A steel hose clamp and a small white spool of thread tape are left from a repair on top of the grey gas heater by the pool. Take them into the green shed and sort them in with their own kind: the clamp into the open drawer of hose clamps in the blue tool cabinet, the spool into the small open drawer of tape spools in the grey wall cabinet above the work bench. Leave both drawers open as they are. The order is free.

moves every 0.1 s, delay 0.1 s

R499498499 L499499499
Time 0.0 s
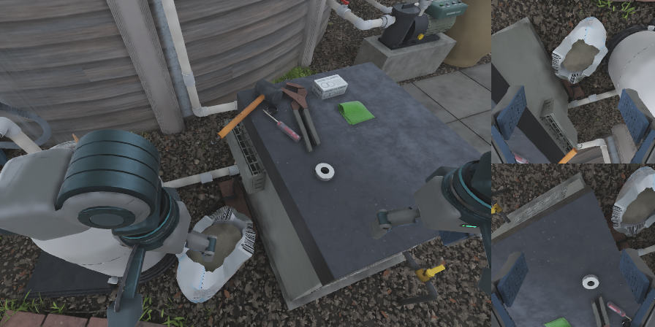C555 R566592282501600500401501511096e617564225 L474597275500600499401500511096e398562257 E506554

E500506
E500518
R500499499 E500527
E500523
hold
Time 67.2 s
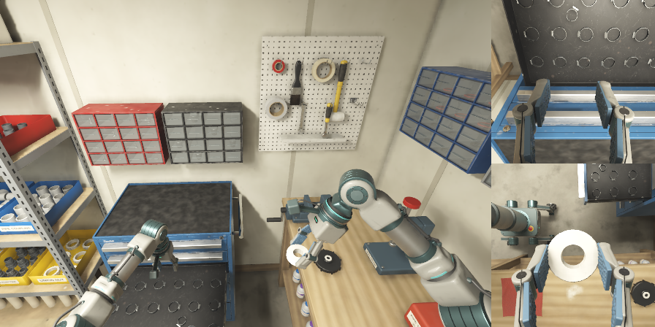C531 R534621347456590499497500600051e609618305 L427700392500599512400500499051e406651308 E500530

R501490498 L500489498e508493503
R501494499 Le507498503
hold
L501498498500500500500
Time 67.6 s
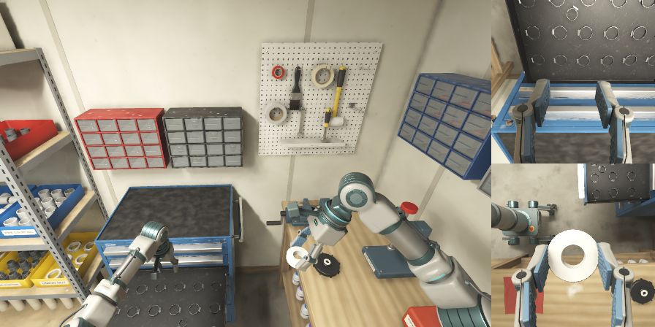C531 R534623347456590499497500600051e610620305 L427702392500599512400500499051e407654308 E500530

L500497498
hold
hold
E489498
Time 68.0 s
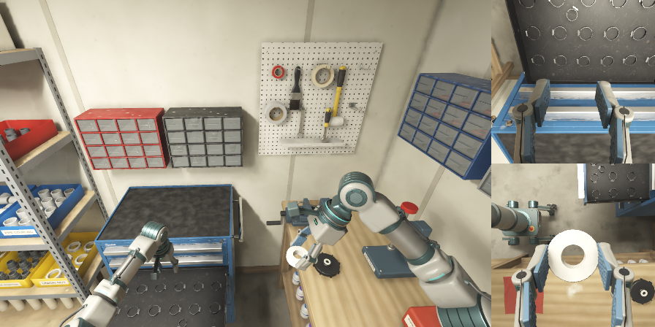C531 R534623347456590499497500600051e610619305 L427702392500599512400500499051e407654308 E500530

R500498498 E465494
E432488
E399483
E374479
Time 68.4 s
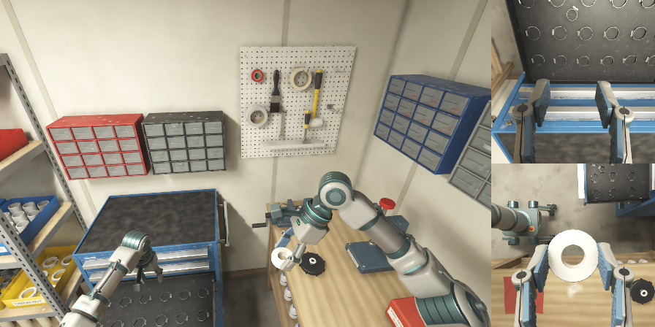C529 R519624350457590494485500599051e599620317 L408702382499599512401500487051e398654296 E493529

E361476
L501498499 E362476
E376478
E402483
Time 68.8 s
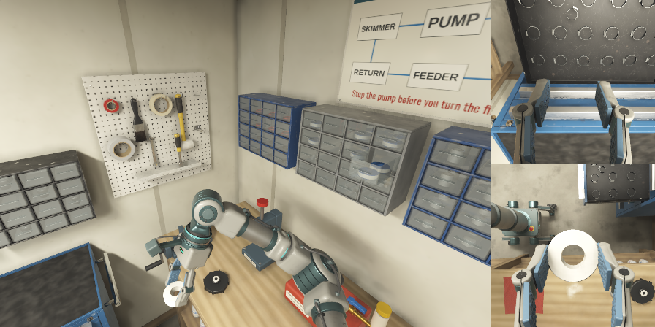C524 R451626340467590472435500576051e537622355 L340704308493599509423500437051e377656230 E461524

E438490
hold
hold
hold
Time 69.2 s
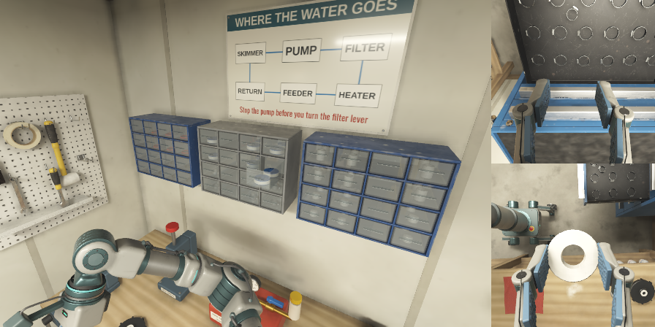C520 R416627317478590462413500550051e492623359 L322706250490599506448500415051e383658188 E442520

hold
hold
hold
R509491507500504501500e508494503
R517483515501509502500e525482508
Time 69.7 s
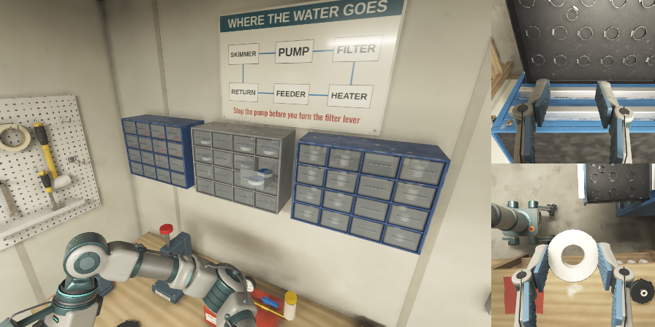C520 R415627316478590462413500549051e490623359 L322706247490599506449500414051e384658187 E441520

R525475523501512503500e536477510
R530470528501514504500
R532468531501516504500
R531469531501516503500e534486504
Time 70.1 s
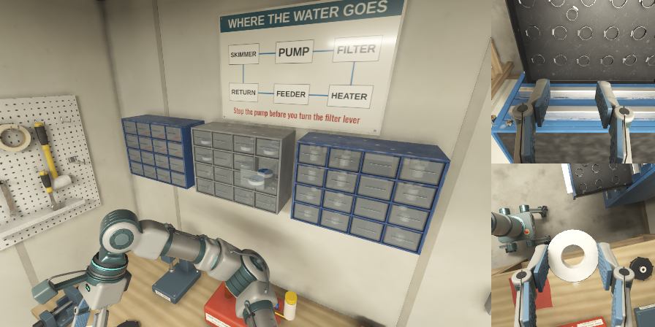C520 R425616327467589469424494565051e504616363 L322705247490599506449500414051e384658187 E441520

R530470531501516503500e534484502
R530469530502516504500e531486500
R530469529502516504500e529488499
R530469529502516504500e528487497
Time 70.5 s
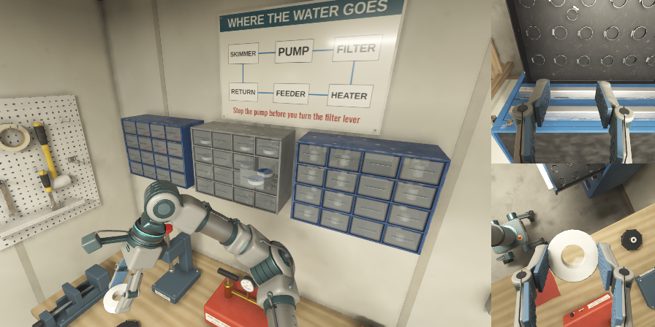C520 R438603340456587480442489581051e520610364 L322705247490599506449500414051e383657187 E441520

R530469529502516503500e523489497
R530469529501516503500e521490496
R529469529501515504500e519488495
R530469530502516504500e519488494
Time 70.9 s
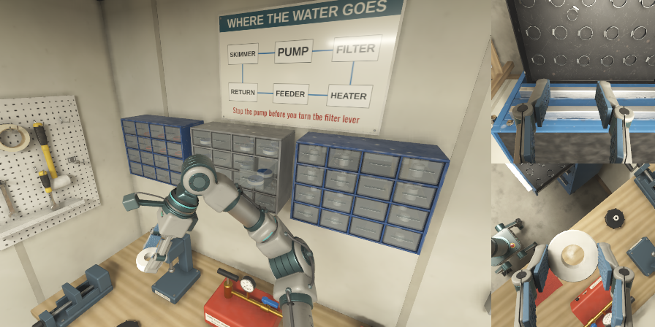C520 R451590354448585493464486592051e531605363 L321705247490599506449500414051e383658187 E441520

R529469529502516504500e517486493
R529468529502516504500e514486493
R529468529502516503500e512486492
R529469529502516503500e509486492
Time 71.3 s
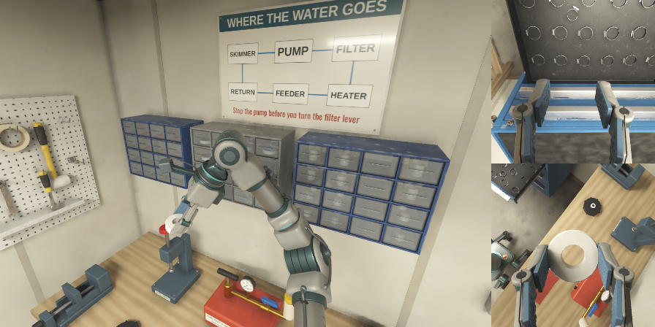C520 R463577368443582507487482598051e539600360 L321705247490599506449500414051e383658187 E441520

R530469530503517504500e506486493
R530469530503517504500
R530470530502518504500
R531472531502519504500
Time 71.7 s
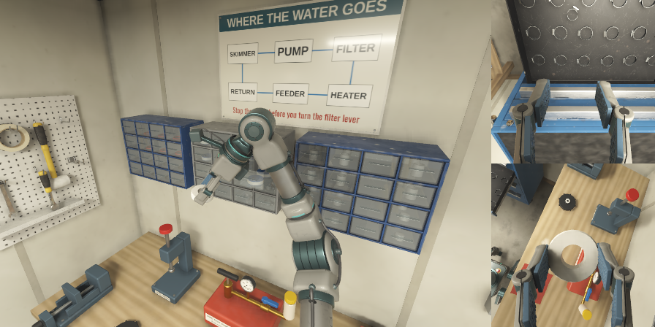C520 R476565382442578523512480597051e543594356 L321705247490599506449500414051e383658187 E441520

R532474532503518504500e502486493
R532476532503517503500e503486491
R534480534503516503500
R535485535503516503500
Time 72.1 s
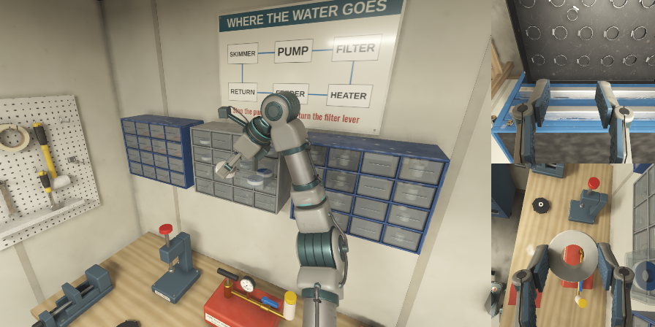C520 R491555396445574539538480591051e544589353 L321705247490599506449500414051e383658187 E441520

R535490536503516504500
R534494535503516503500
R529496529502514502500
R521496519502510502500
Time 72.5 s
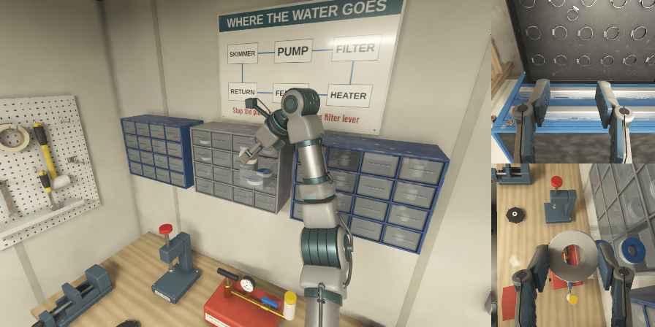C520 R506552412452570552558481579051e545586351 L321705247490599506449500414051e383658187 E441520

R510497509502506501500
R502497501
hold
hold
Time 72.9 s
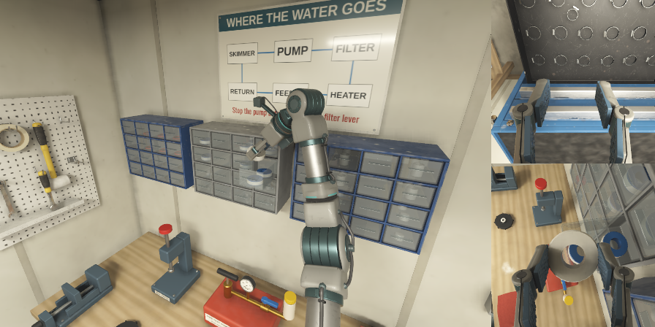C520 R510551416455569557564480574051e545586351 L321705247490599506449500414051e383658187 E441520

R500498497
hold
R500498497
R500498496
hold
R500498497
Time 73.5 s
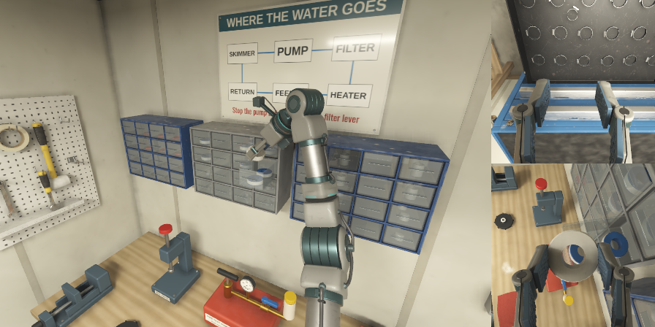C520 R509551416455569557564480575051e545586351 L321705247490599506449500414051e383658186 E441520

hold
hold
R503501504
R505504512
R506507520
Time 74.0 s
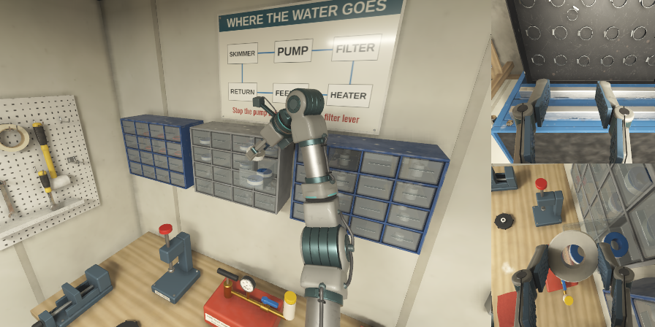C520 R510551417455569557564480575051e545586351 L321705247490599506449500414051e383658187 E441520

R507509524
R508510526
R508509525
R506510520
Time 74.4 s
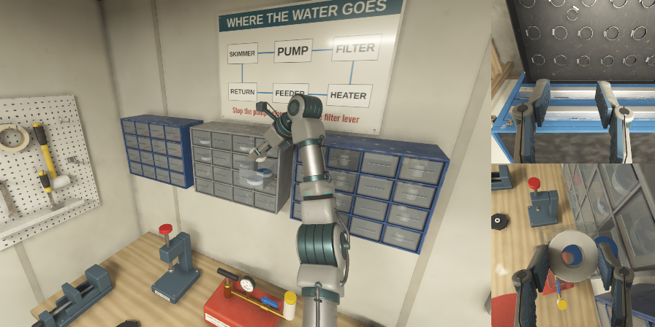C520 R512556427455569556563481575051e543584351 L321705247490599506449500414051e383658187 E441520

R504511513
R502513506
R501513502
R500513500
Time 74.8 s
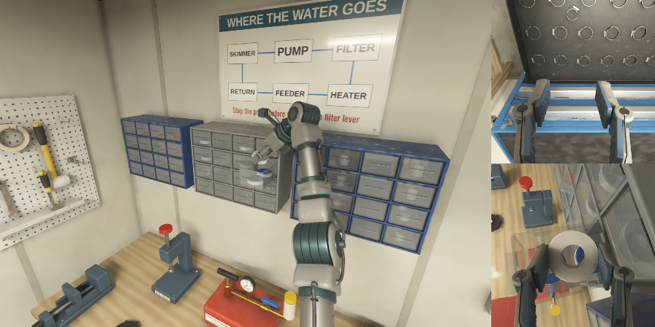C520 R514562435455569557564480575051e542586352 L321705247490599506449500414051e383658187 E441520

R499513498
R498512498e509514505
R499512498
R500509498
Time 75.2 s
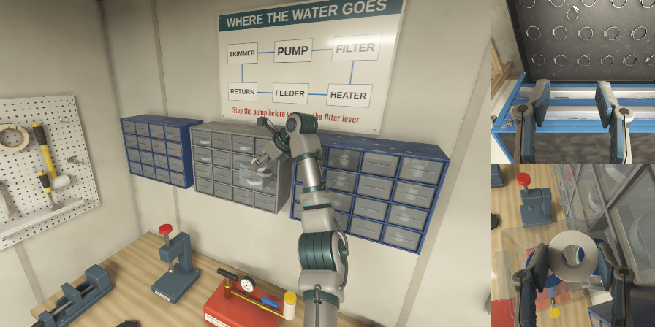C520 R513568435455569557564480574051e546594355 L321705247490599506449500414051e383658186 E441520

R500507498
hold
hold
hold
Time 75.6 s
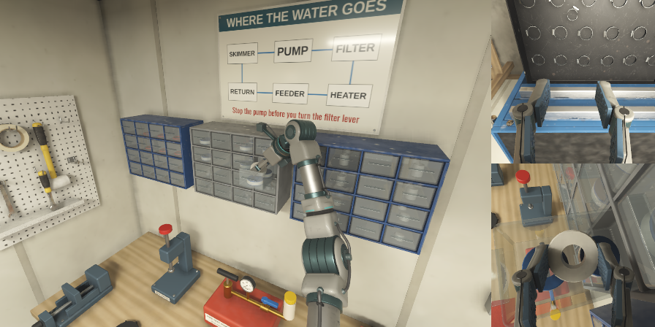C520 R513572436455569557564480575051e549598356 L321705247490599506449500414051e383658186 E441520

hold
R500498497500500500510
R500498498500500500509
hold
hold
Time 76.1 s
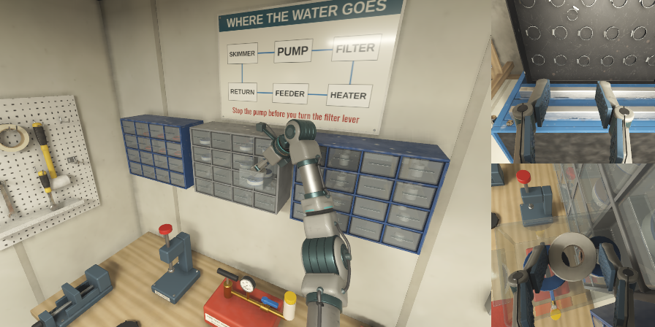C520 R513572436455569557564480575061e548597356 L321705247490599506449500414051e383658186 E441520

R501497497
R502491496
R503484496
R503476495
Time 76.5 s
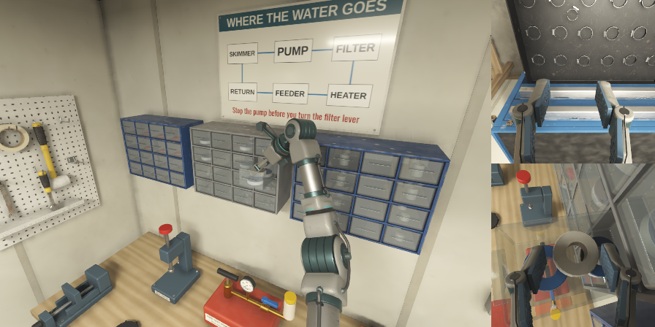C520 R513571436455569557564480575060e548596355 L321705247490599506449500414051e383658186 E441520

R501472493
R494475485502497500500
R484478477504494499500
R475487469505491498500
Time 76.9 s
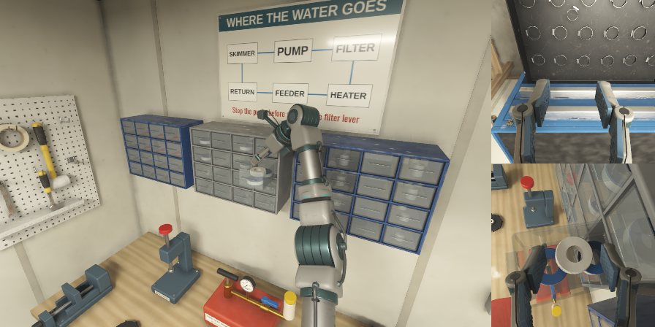C520 R512561433453568556562480576060e543586352 L321705247490599506449500414051e383658186 E441520

R468493463506488498500e509518507
R466497460506487498500e509517506
R465497459506486499500
R464496459506486499500
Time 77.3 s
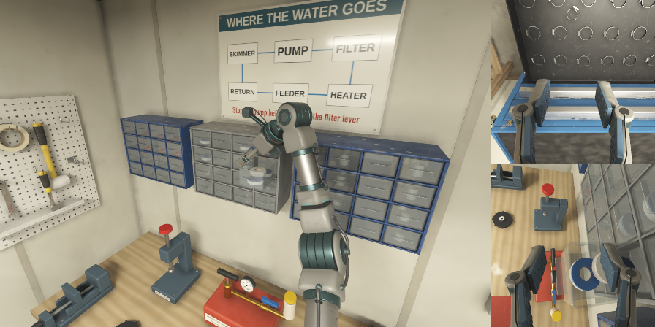C520 R500557419447565554549471582060e546592354 L321705247490599506449500414051e383658186 E441520

R464496460506486498500
R471497467504489498500
R479497475503491499500
R489498486
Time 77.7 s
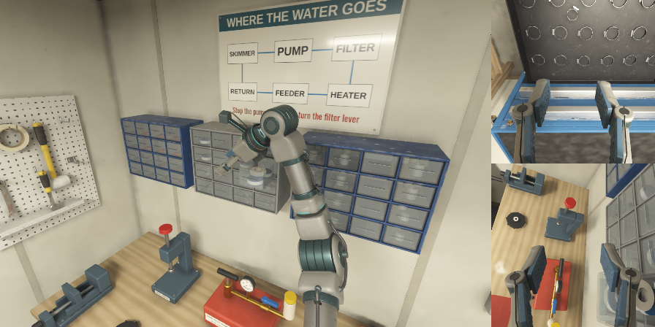C520 R485556404440562550533463587060e546595356 L321705247490599506449500414051e383658187 E441520

R498498494
hold
hold
hold
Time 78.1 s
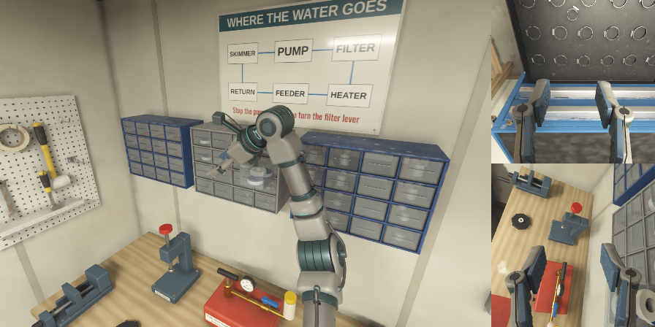C520 R483556401438562548529462588060e546596356 L321705247490599506449500414051e383658187 E441520

hold
hold
hold
hold
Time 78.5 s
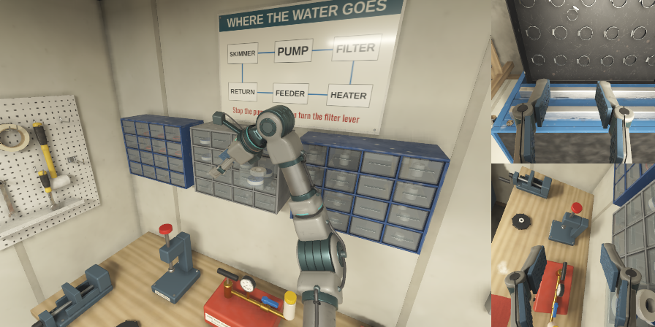C520 R483556401438562548529462588060e546596356 L321705247490599506449500414051e383658187 E441520

hold
hold
hold
hold
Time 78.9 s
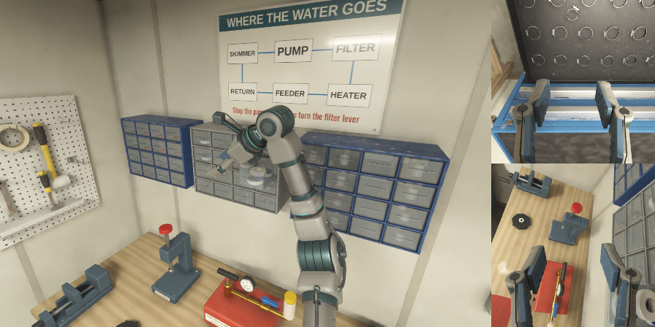C520 R483556401438562548529462588060e546596356 L321705247490599506449500414051e383658187 E441520

done
